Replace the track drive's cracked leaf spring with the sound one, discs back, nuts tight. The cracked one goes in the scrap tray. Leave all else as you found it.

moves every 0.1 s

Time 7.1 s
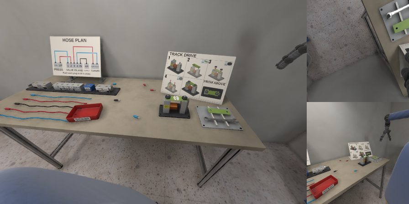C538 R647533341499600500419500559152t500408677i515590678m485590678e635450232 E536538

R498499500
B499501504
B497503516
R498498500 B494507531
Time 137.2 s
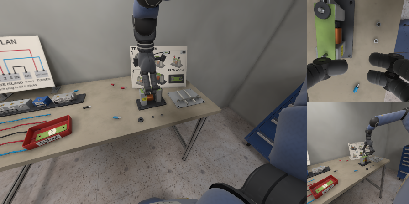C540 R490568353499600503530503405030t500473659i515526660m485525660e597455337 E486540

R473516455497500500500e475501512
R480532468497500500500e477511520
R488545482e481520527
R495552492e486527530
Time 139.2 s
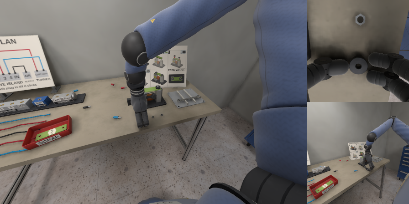C540 R482606339500600500530500405025t500476659i515524660m485524660e578471357 E486540

Rt500505500i500495500m500495500
Ri500495500m500495500
Rt500498500i500499500m500495500
Rt500499499i500499499m500499499
Rt500502497i500498498m500499498
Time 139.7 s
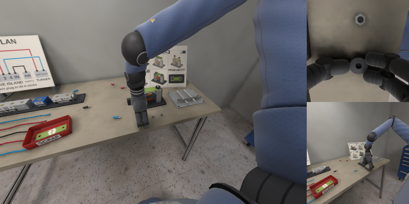C540 R482606339500600500530500405021t500476659i515520660m485519661e578471357 E486540

hold
Rt500502499
hold
Ri500498499m500498499
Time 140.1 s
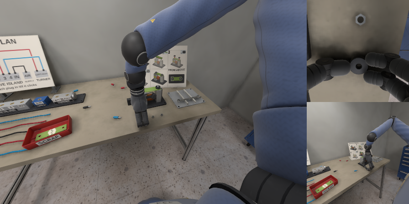C540 R482606339500600500530500405020t500478657i515520660m485520660e578471357 E486540

Rt500502500i500497499m500497499
Rt500503500
R500497498
R500487498
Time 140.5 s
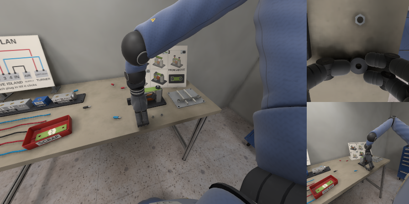C540 R483605339500600500530500405019t500478658i515520660m485520660e578471357 E486540

R499475499t500503499i500496499e511487488
R499461499m500496499e515479480
R499451499501500500500t500504498e518476475
R500445499e520476473
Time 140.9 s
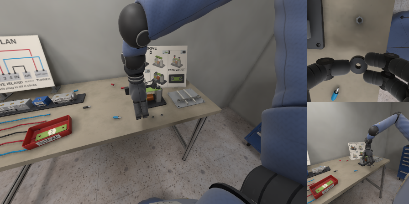C540 R482588339499600501530501405019t500478659i515519660m485519660e584462349 E486540

R500444502501500500500i500496498m500496498e519478473
R498450513502500500500e515482477
R497459527502500500500e509488484
R497474542502500500500e503496495
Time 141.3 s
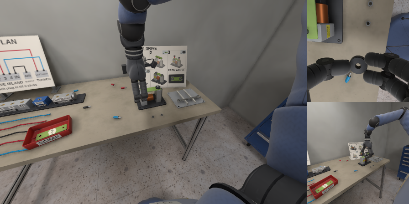C540 R482569348498600503530503405019t500478659i515519660m485519660e590455339 E486540

R497488550e498502503
R496499551502500500500e494506509
R496504547e493508511
R498510533e494508511
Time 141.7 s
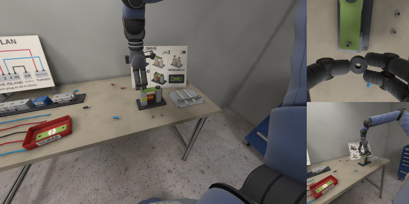C540 R481569368498600503531504405019t500478659i515519660m485519660e588456341 E486540

R499513519502500500500
R499509507
hold
hold
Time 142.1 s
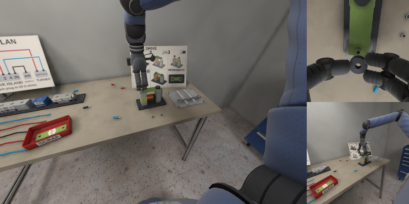C540 R481573371498600505531505405019t500478659i515519660m485519660e587458344 E486540

hold
hold
R501500500
R503500501
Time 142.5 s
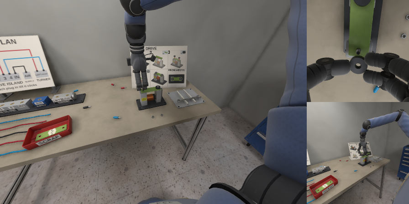C540 R481573371498600505531505405019t500478659i515519660m485519660e587458344 E486540

R505500502
R505500501
R505500501
R504500501
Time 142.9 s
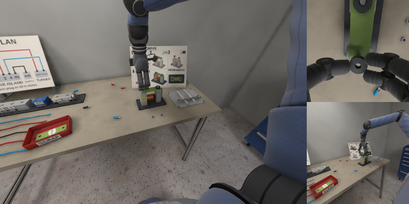C540 R484574373498600505531505405019t500478659i515519660m485519660e589459344 E486540

R503501501
R502502500
R501504499
R500504499
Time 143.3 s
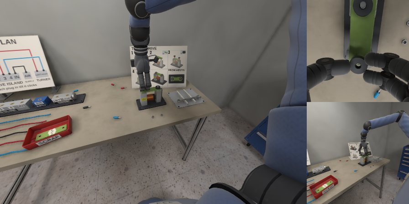C540 R485575373498600505531505405019t500478659i515519660m485519660e590460344 E486540

R499505499
R499505499
R499505499
R499504499
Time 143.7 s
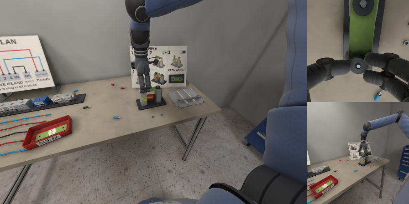C540 R485578373498600505531505405019t500478659i515519660m485519660e590461346 E486540

R499505498
R499505499i500497499m500497499
Rt500501500i500499500m500499500
Rt500499500i500501500m500501500
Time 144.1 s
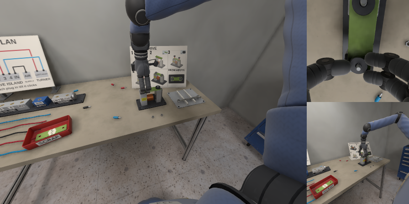C540 R485580373498600505531505405019t500478659i515519660m485520661e589462347 E486540

Rt500497500i500502500m500502500
R500499498t500496500i500504500m500504500
Ri500505500m500504500
hold
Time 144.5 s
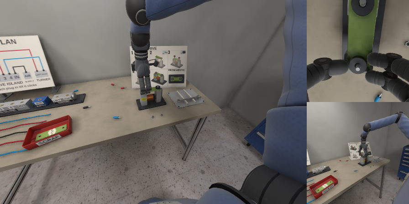C540 R485580373498600505531506405027t500474659i515524660m485523660e590462347 E486540

hold
hold
hold
R499487499t500506500i500495500m500494500e501494494
R500475496e504489488
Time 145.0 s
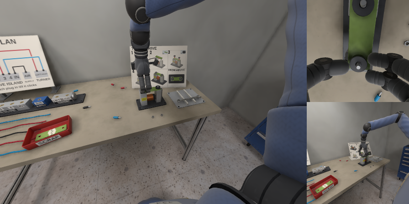C540 R485577373498600505531505405022t500477659i515522660m485521661e590461346 E486540

R505470483i500495500e511488484
R512475469499500499500t500501499i500499499m500499499e518490483
R517484457498500499500t500501500i500498500e522494484
R518494452497500499500t500499499i500498499m500499499e523498487
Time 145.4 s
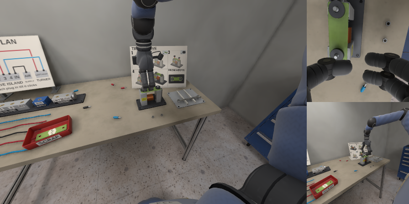C540 R490568360498600504531505405016t500480658i515519660m485519660e596456338 E486540

R518508452497500499500t500499500i500500501m500500501e521504493
R517519456497500499500t500500501i500499500e517509500
R511534469497500499500i500500501e507516513
R505546483497500499500t500501500i500499500e497521523
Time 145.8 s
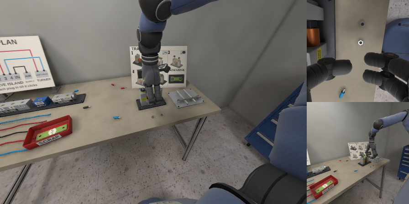C540 R496579345499600502531502405016t500480659i515519660m485519661e602459338 E486540

R501551494e492524527
R500547498e492524526
R500536498e494520521
R500525498m500500499e496515515
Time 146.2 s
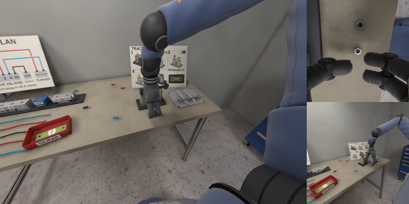C540 R497597344500600500530500405016t500480659i515518660m485519661e597467348 E486540

R500512498e500509508
Re502505502
hold
R499499499
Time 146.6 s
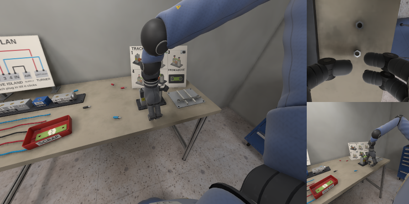C540 R497599344500600500531500405016t500480658i515518660m485519660e596469350 E486540

R499500499
R500508499500497500500
R500515499500493500500
R500517500
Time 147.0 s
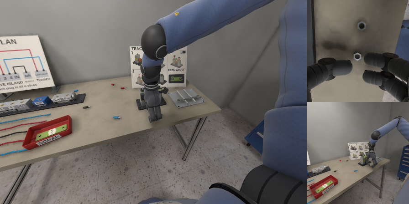C540 R497603344500600500536500407016t500480658i515518660m485519660e596471352 E486540

R500514499500498500500
R500508499
hold
hold
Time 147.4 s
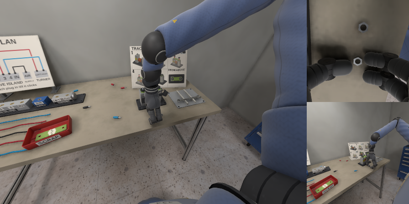C540 R497606344500600500537500407016t500480658i515518660m485519660e595473354 E486540

Rt500504500i500495499m500496500
Rt500505500m500495500
Ri500495500
Rt500504500i500495500m500495500
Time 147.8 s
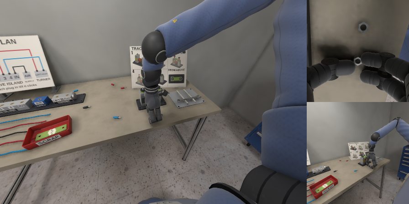C540 R497606344500600500537500407007t500485659i515513660m485514660e595473354 E486540

Rt500503500i500495500m500495500
Rt500498500i500500499m500495500
Ri500500499m500495500
Rt500502499i500498499m500500499
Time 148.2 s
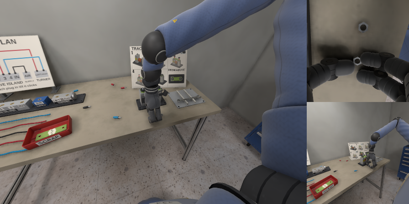C540 R497606344500600500537500407004t500483659i515513660m485508660e595473354 E486540

Rt500505498i500496499m500500499
hold
Ri500495498
Rm500499500
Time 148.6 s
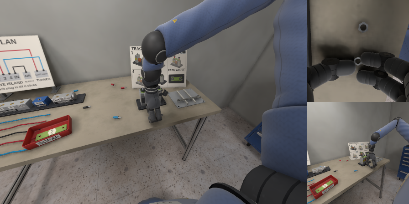C540 R497606344500600500537500407003t500485659i515513661m485509659e595473354 E486540

hold
hold
R499486498e505492492
R499472498500496500500e509485485
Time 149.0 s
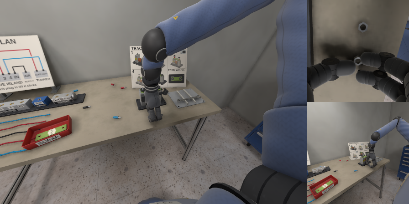C540 R497603343500600500537500407003t500485659i515513661m485508659e595472352 E486540

R499458498500480500500e514480478
R500452499500464499500e515479475
R499454499500456499500e513479475
R499459499500454499500e510482478
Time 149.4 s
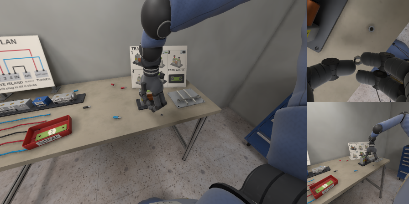C540 R497584344500600500578500438003t500485659i515513661m485508659e600462343 E486540

R498465502500454500500e508485481
R497467505500455500500e506486483
R496471509500456499500e501488487
R494477515500457499500e496491492
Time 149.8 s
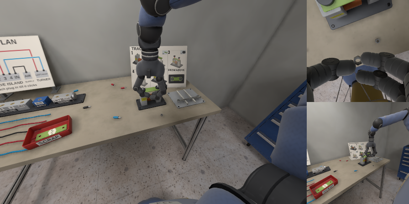C540 R496572347500600499600500498003t500485659i515513661m485508659e602456335 E486540

R492484520500458500500e493493496
R491490525501458500500e490494499
R490494527501458500500e487496502
R489498529501458500500e485498504
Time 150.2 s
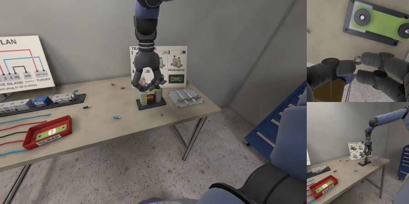C540 R492568358500600499583501556003t500485659i515513661m485508659e598453334 E486540

R488501533501458500500e482498506
R488504533501460500500e481499507
R491509525501468500500
R494512515501478500500
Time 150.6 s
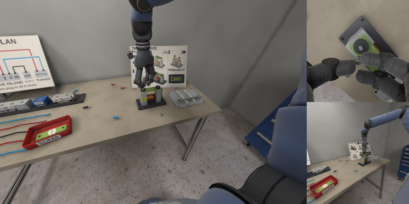C540 R488571370500600499545501590003t500485659i515513661m485508659e590452336 E486540

R497508506501489500500
hold
hold
R500499498
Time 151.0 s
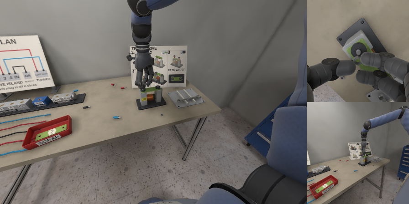C540 R488573371500600499539501592003t500485659i515513661m485508659e588453338 E486540

R499500499
R497501500
R495501501
R495502501i500494497
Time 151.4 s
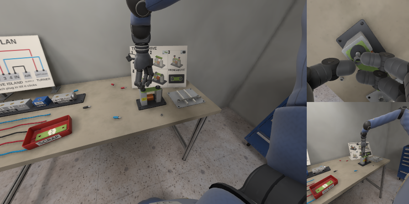C540 R487574372500600499539501592003t500485659i515513661m485508659e588453338 E486540

R497503500
R498504499
R499504499
R499504499
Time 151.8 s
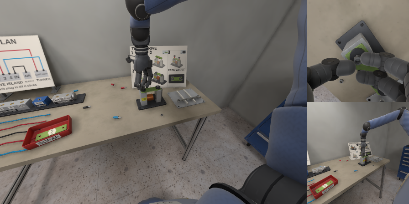C540 R486576372500600499539501592003t500485659i515513661m485508659e587454340 E486540

R499504499
hold
hold
hold
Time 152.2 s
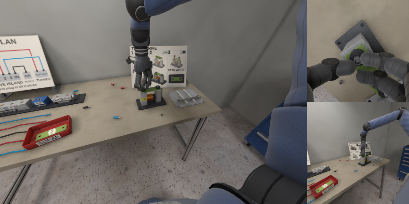C540 R486577372500600499539501592003t500485659i515513661m485508659e587455340 E486540

R499499498500519500500i500494496
R498499496500539500500e504508507
R497499496500548500500e503508508
R497499497500550500500i500493496e502509508
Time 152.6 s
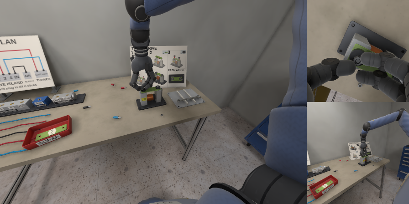C540 R486577371500600499581500559003t500485659i515513660m485508659e587457342 E486540

R496499497500550500500
R496499498500550500500
R496499499500550500500e501509509
R496499499500550500500e500508508
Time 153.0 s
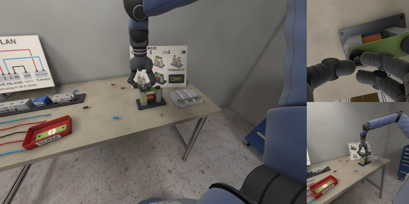C540 R484577371500600499599500490003t500485659i515513660m485508659e588461346 E486540

R496499499500550500500e500509509
R496499500500550500500e501511509
R497499500500550500500e501511509
R497499501500550500500
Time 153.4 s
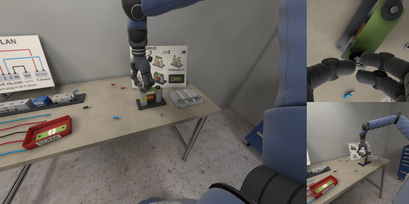C540 R483577372500600500567500426003t500485659i515513660m485508659e588464349 E486540

R497499501500550500500e501510508
R498499502500550500500
R498499502500550500500e501509508
R499499502500551500500
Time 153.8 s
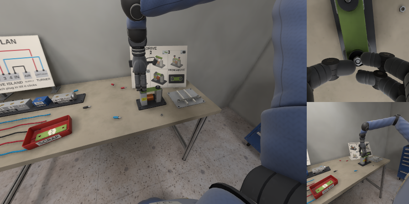C540 R483577373500600500500500400003t500485659i515513660m485508659e588468352 E486540

R499499502500550500500e502509507
R500499502500550500500
R501499502500550500500e503510506
R501499502500550500500
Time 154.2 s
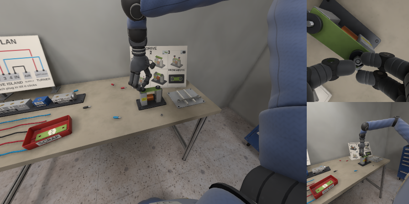C540 R483577374500600500433500426003t500485659i515513660m485508659e589471355 E486540

R502499501500550500500e505509505
R502499501499550500500
R502499500500550500500e505509505
R502499499500549500500e504496496
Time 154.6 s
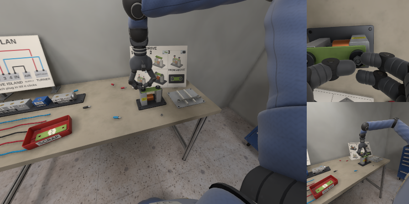C540 R484577374500600500401500489003t500485659i515513660m485508659e590475357 E486540

R503499499500547500500e503491493
R503499498500547500500
R503499498500548500500e506507503
R502500497500549500500
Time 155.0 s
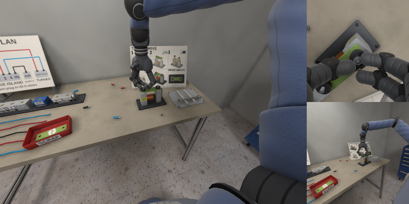C540 R486577374500600500417500556003t500485659i515513660m485508659e591474355 E486540

R502499497500549500500e505507504
R501499496500548500500t500504499i500494497
R501499497500536500500t500502500i500497499e503503501
R500499498500519500500t500499500i500501500e502497496
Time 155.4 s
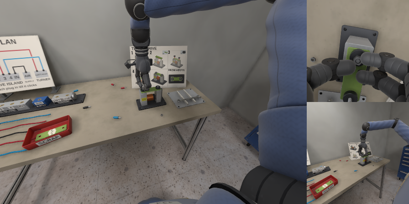C540 R486577373500600500462500593003t500485659i515513660m485508659e592476356 E486540

Rt500498499i500502500m500502500
R499499498500501500500t500496499i500503500m500504500
Rt500497500i500503500m500507500
Rm500506501
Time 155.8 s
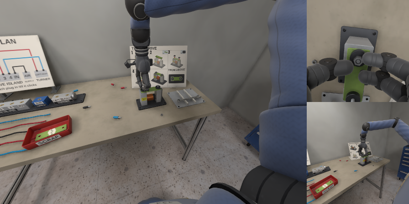C540 R486577373500600500465500593010t500482659i515516660m485513659e592474355 E486540

R499499499500499500500
R499498500500486500500m500502501e500497499
R498498501500466500500
R497498501501454500500e498494496
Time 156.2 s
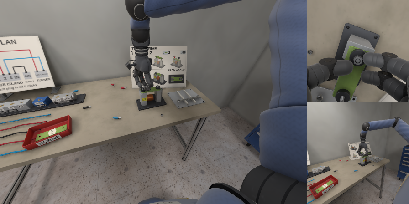C540 R486577374500600499437500578012t500481659i515517660m485516660e592473355 E486540

R497499501501451500500t500501500m500501500
R497499500500450500500e497493496
R496498500500450500500
R496499499501451500500e496493496
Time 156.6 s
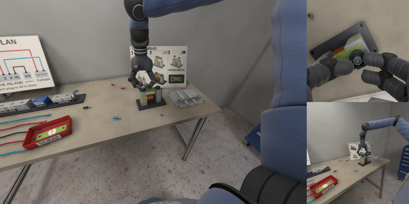C540 R485577375500600499401500517012t500482659i515517660m485516660e590470353 E486540

R497499499501451500500e496493495
R497498498500451500500
R496498498500450500500e496493495
R496499497501449500500e495493495
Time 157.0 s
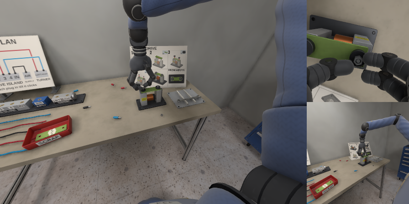C540 R483577374500600499415499447012t500482659i515517660m485516660e588466351 E486540

R497499496501449500500e496492494
R498499496501449500500e497492494
R498498496500448500500e497492494
R499499496500448500500e497493494
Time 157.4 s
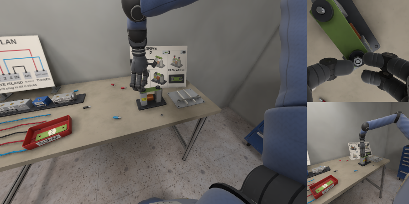C540 R483577373500600499475499403012t500482659i515517660m485516660e586462348 E486540

R499499496501449500500e498493494
R500498495501449500500e498492493
R500498495500450500500e498492493
R500499496500450500500e499493493
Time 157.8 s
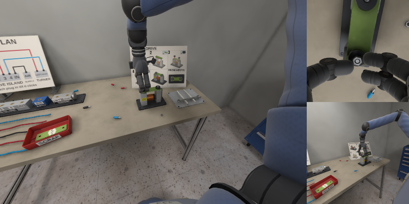C540 R483577372500600499546499411012t500482659i515517660m485516660e585458344 E486540

R501499497501451500500e500493493
R502499497501451500500
R503499497500451500500e500492492
R503499498500450500500
